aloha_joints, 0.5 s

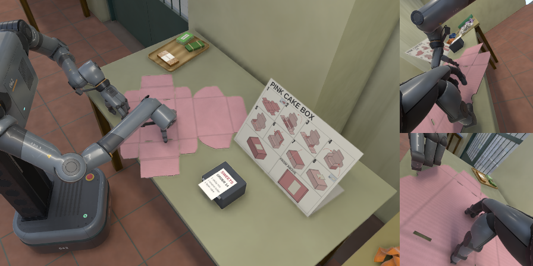R joints 49 32 -43 81 81 -69 -44, 610 -32 16, 2 3 -100, 9 100 3, 95, tips 17 -11 123, 28 100 125, 6 102 124, -18 103 121. L joints 7 45 -46 138 16 -64 27, 419 43 32, 11 -9 -99, -75 64 -14, 29, tips 17 -15 108, 27 -77 109, 6 -44 75, -13 -40 66. Torso joints 581. Base. Camera 655 -959 1107, 7 63 -77, 99 -10 0
[0.125, 0.778, -0.805, 2.415, 0.282, -1.111, 0.477, 0.30, 0.017, -0.015, 0.108, 0.027, -0.077, 0.109, 0.006, -0.044, 0.075, -0.013, -0.040, 0.066, 0.851, 0.557, -0.754, 1.421, 1.414, -1.196, -0.772, 0.99, 0.017, -0.011, 0.123, 0.028, 0.100, 0.125, 0.006, 0.102, 0.124, -0.018, 0.103, 0.121, 0.581, 0.000, 0.000, 0.000]

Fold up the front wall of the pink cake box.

[0.117, 0.761, -0.831, 2.338, 0.265, -1.056, 0.461, 0.30, 0.017, -0.015, 0.108, 0.027, -0.077, 0.109, 0.006, -0.044, 0.075, -0.013, -0.040, 0.066, 0.859, 0.526, -0.781, 1.353, 1.404, -1.193, -0.792, 0.97, 0.017, -0.007, 0.123, 0.029, 0.103, 0.124, 0.006, 0.105, 0.126, -0.018, 0.103, 0.121, 0.580, 0.000, 0.000, 0.000]
